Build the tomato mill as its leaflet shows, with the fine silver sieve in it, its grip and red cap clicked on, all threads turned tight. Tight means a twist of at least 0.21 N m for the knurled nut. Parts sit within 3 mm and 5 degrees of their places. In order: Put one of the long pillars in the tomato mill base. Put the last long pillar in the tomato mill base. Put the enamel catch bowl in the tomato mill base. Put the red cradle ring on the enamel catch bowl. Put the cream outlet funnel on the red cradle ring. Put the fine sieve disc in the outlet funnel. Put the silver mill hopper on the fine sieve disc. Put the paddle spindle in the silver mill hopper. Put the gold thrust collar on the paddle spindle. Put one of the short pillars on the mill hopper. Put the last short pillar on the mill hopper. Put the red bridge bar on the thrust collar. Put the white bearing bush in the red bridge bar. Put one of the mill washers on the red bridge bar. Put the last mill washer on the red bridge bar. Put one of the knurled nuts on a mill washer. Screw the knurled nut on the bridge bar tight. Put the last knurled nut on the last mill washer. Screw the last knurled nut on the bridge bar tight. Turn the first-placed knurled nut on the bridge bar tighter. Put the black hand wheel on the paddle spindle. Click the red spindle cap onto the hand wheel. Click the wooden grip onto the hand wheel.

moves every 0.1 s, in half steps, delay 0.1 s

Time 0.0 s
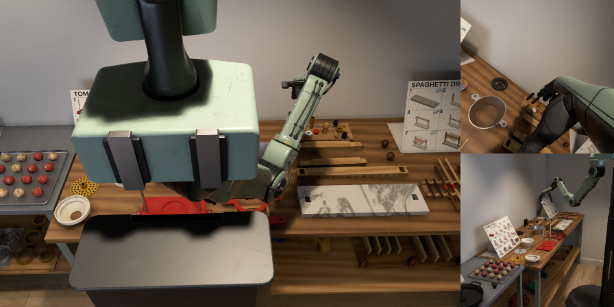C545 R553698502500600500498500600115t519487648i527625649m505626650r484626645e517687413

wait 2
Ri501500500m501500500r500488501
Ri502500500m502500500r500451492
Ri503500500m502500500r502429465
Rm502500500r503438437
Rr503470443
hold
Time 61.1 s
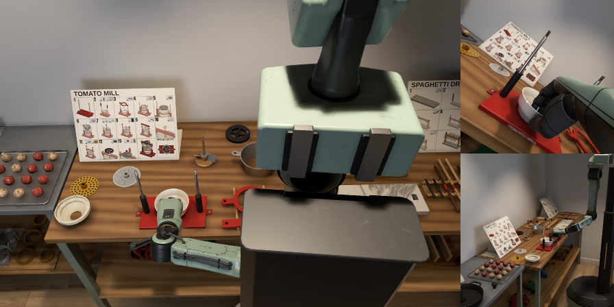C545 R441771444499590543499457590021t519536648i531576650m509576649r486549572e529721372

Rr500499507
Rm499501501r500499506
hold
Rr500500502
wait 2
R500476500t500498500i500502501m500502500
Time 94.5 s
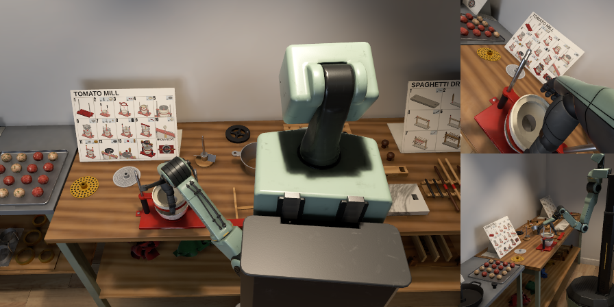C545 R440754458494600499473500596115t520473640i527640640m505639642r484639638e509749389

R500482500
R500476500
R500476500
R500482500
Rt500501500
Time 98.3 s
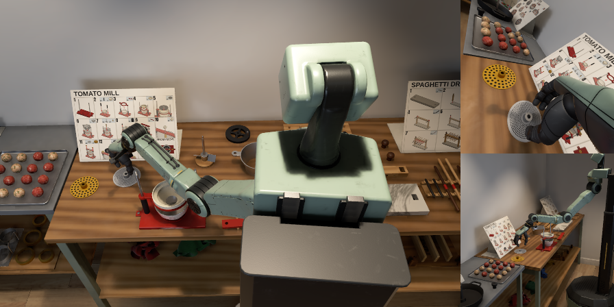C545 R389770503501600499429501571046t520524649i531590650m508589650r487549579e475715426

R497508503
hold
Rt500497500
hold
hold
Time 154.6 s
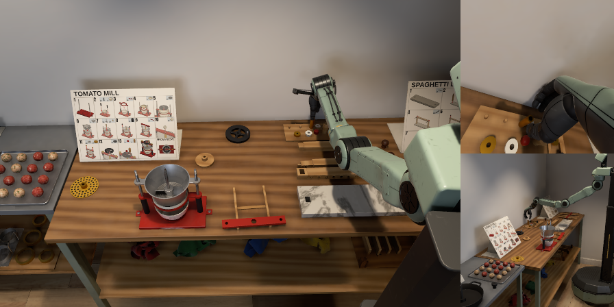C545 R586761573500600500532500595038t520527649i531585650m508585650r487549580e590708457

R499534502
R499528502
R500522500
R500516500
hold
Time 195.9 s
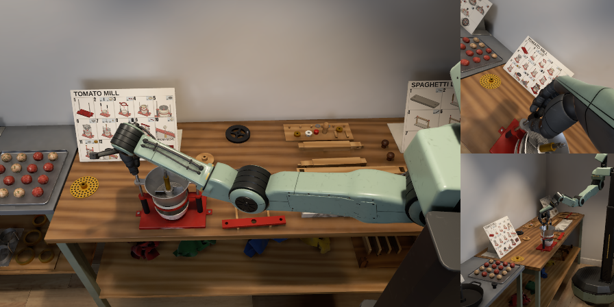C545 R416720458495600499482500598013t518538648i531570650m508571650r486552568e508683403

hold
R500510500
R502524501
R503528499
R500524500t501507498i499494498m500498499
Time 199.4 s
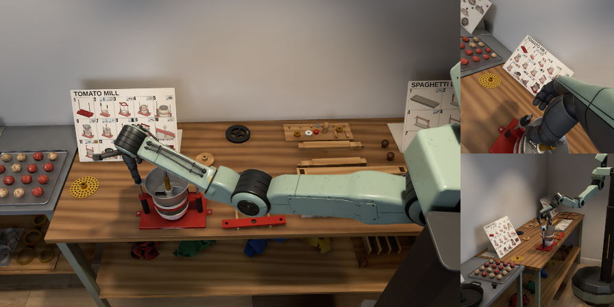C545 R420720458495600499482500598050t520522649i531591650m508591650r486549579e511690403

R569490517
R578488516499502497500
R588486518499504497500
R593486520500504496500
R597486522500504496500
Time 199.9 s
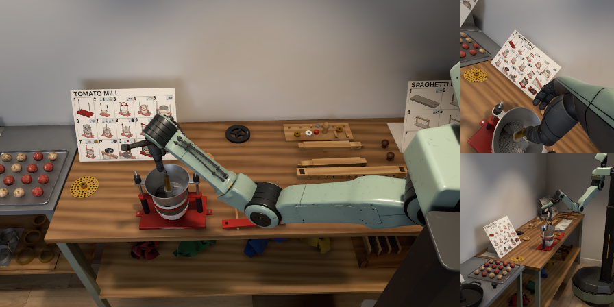C545 R443716463495600500484499599050t520521649i531591650m508591650r486549580e521706406

R598490520
R595498515500504496500
R588512506
R582524499
R577542490498504495500
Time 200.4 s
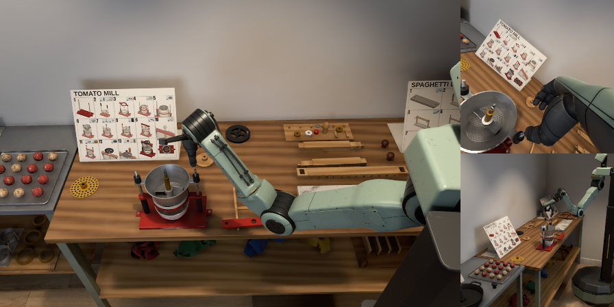C545 R466716466496600500487499599050t520521649i531591650m508591650r486549580e530717408

R571556484
R566566475
R564574470501502498500
R562576469501504498500
R562576469
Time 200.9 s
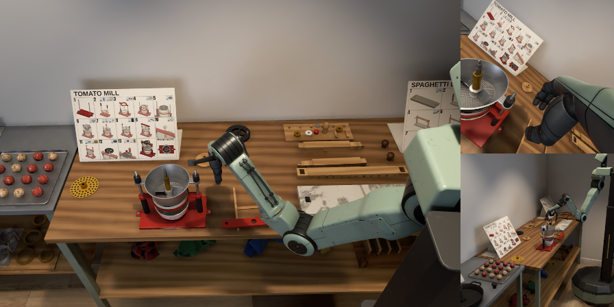C545 R487735458498600500490499599050t520521649i531591650m508591650r486549580e551737399

R562576469499502497500
R562576469499502497500
R562574469499502497500
R562574469499504497500
R562574469
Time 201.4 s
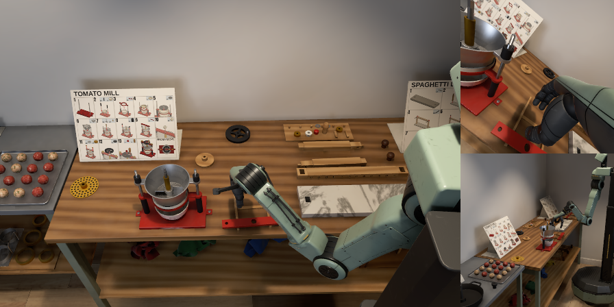C545 R504756450499600500492500600050t520521649i531591650m508591650r486549580e573749387

R559572472501502498500
R543560479
R525544486
R511524494
hold
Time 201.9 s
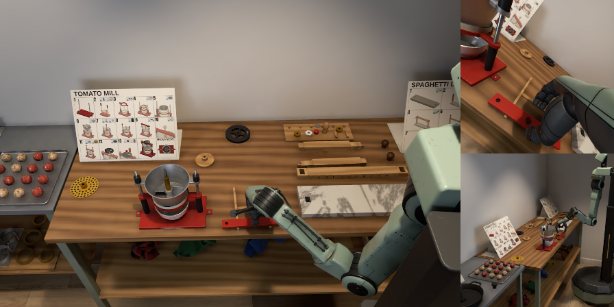C545 R514770444500600500493500600050t520521649i531591650m508591650r486549580e589753379

R500502500
hold
hold
hold
R501514503
R500530504
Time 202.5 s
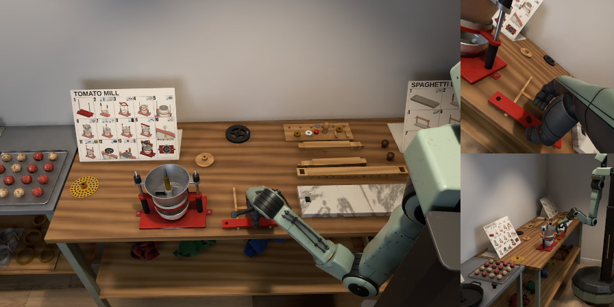C545 R514772445500600500493500600050t520521649i531591650m508591650r486549580e589753379

R499534502
R500530500
R501522498
R500516500
R500508500
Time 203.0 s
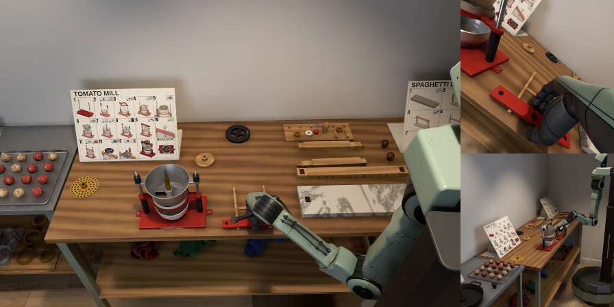C545 R514779445500600500493500600050t520521649i531591650m508591650r486549580e592753377

hold
hold
Rt500504500i500498500m500497500
Rt500506500i500496500m500495500
Rm500495500
Rt500504500i500496500m500495500
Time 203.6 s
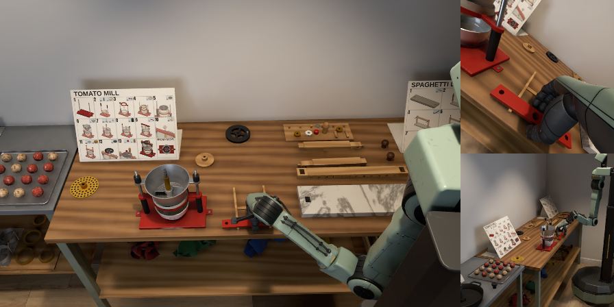C545 R514780445500600500493500600041t520526649i531587650m508587650r486549580e592753377

Rt500504500i500496500m500495500
Ri500496500m500495500
Rt500504500i500496500m500495500
Rt500504500i500496500m500495500
Ri500496500m500495500
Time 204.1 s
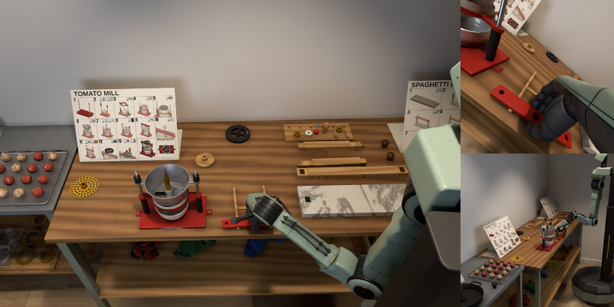C545 R514780445500600500493500600031t520531649i531581650m508580650r486549580e592753377

Rt500499500i500496500m500500499
Ri500496501m500501500
Rt500504499i500501500m500497499
Rt500512498i500498499m500494499r500500498
Rt501517496i499495498m499491497r500500496
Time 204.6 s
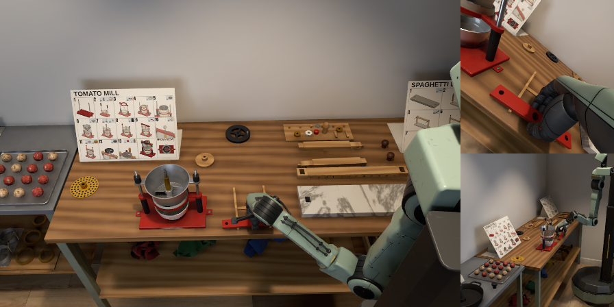C545 R514780445500600500493500600030t520530649i531579650m508579650r486549579e592753377

R493490497t501518496i499493498m499491497
R481472494i499493498m499490497r500500496
R459452490r500500497
R437436485501498498500i499492498r500500497
R421428481501496498500r500501497
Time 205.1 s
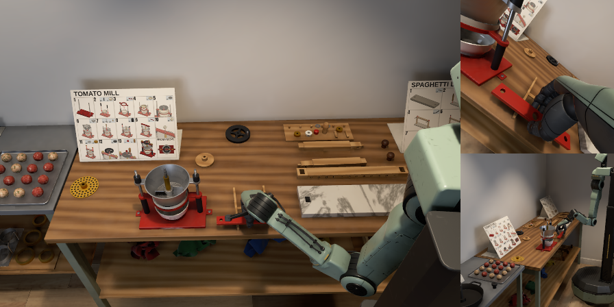C545 R506770443500600501492499600027t520533649i530579650m508578650r486549573e582752381

R418428480503496499500
R420428479503496499500i499493498r500501497
R420428479
R420428479501496498500r500501497
R420428479
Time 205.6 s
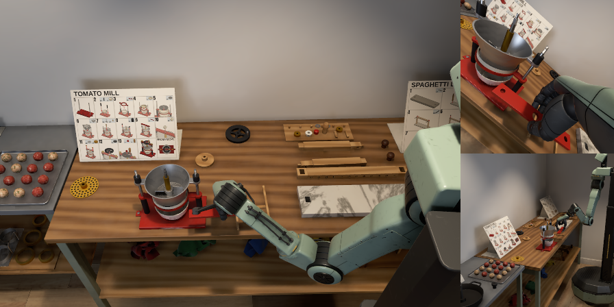C545 R483750437502600503489497599027t520533649i530579650m508578650r486550569e557743385

R421430481500496500500
R422430486502496501500r500501499
R427430505500500500500
R434432536499504502500
R439436560497506503500
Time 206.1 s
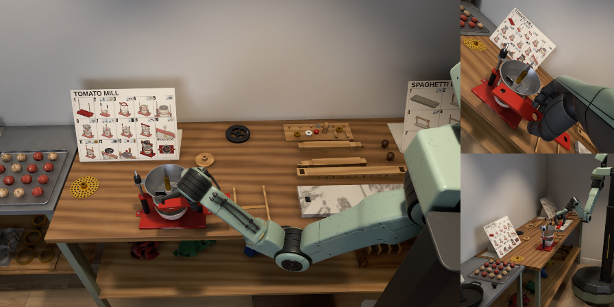C545 R464733436503600503488497599027t520533649i530579650m508578650r486551568e538731387

R441436567497506503500
R441438567499506504500
R440444564499508504500
R443462555499508504500
R453488541500508504500
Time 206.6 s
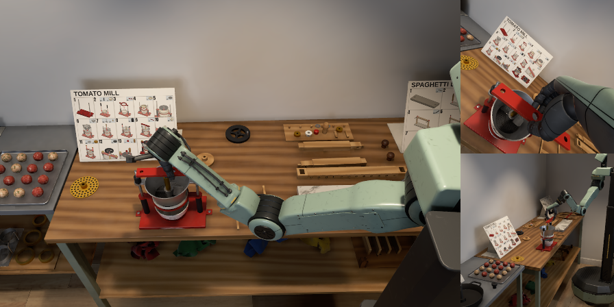C545 R445716455502600500496500600027t520533649i530579650m508578650r486551567e518705401

R470504527500506504500
R487506512
R497502503501502503500
hold
hold
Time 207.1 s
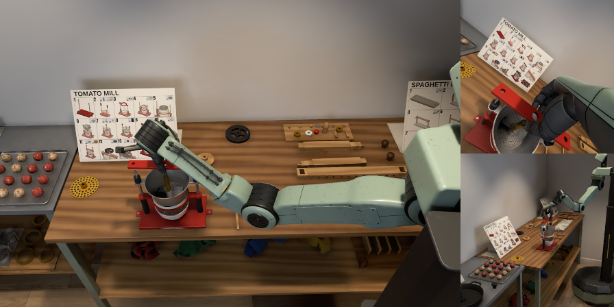C545 R441717458500600500499500600027t520533649i530579650m508578650r486551567e516701402

hold
hold
hold
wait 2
R500512500499496497500t500516496
R500524500500494496500
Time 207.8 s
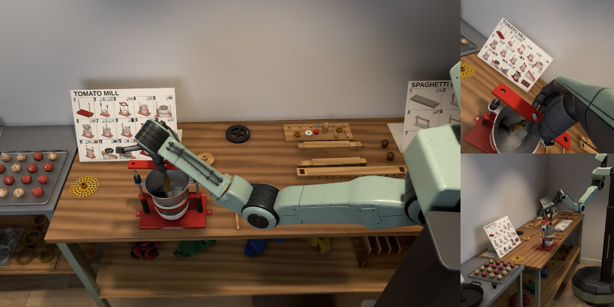C545 R441718458501600500498500600027t520533649i530579650m508578650r486551567e517701402

R500524500500496496500
R498516499
R500512500
R503512499
hold
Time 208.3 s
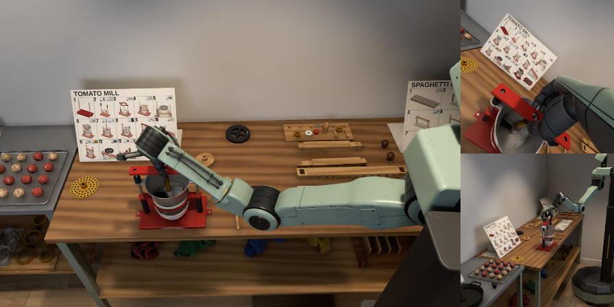C545 R441724458503600499496501600027t520533649i530579649m508578650r486551567e518703402

R500502500
hold
hold
R502508501
R502516501
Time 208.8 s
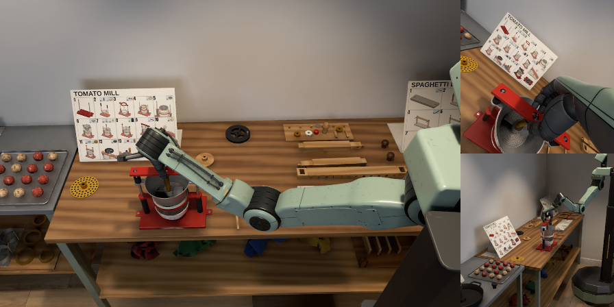C545 R441725458503600499496501600027t520533649i530579649m508578650r486551567e518704402

R500514500
hold
R499500497
hold
R503500497
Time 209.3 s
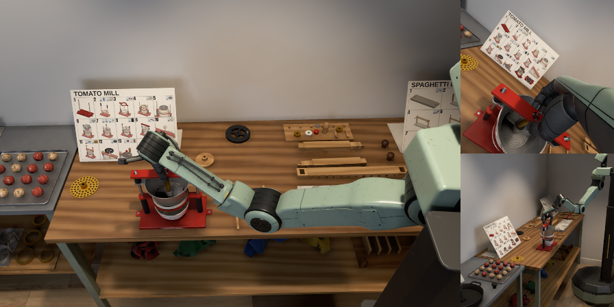C545 R440727458503600499496501600027t520533649i530579649m508578650r486551567e518705402

R505500498
R504500501
R501500503
hold
R500500500
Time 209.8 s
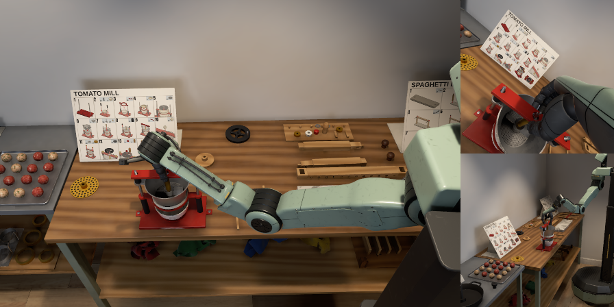C545 R441728458503600499496501600027t520533649i530579649m508578650r486551567e519705402

R498502499
R501504498t499516496m500490496
R501502498
hold
hold
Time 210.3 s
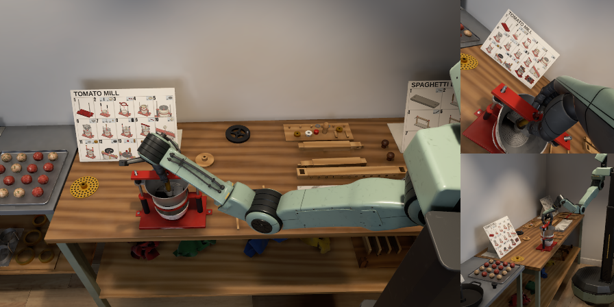C545 R441729458503600499496501600027t520532649i530579650m508578650r486551567e519706402

Rt499512497i500495499m500492497
Rt500504499i500498500m500497499
Rt500499500i500501500m500501500
hold
Rt500499500i500501500m500501500
Ri500501500m500501500
Rt500497500i500503500m500503500
Rt500493500i500507500m500508500r500499503
Rt500491500i500510500m500510499r500497507
